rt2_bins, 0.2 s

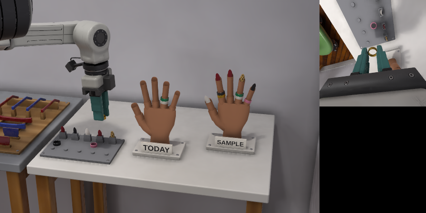R 843 48 114, 0 -6 -100, 100 -5 0, 22. Base. Camera -385 -508 711, 88 27 -39, 30 -95 0

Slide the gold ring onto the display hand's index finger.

0 140 108 157 120 128 135 221 128 128 128
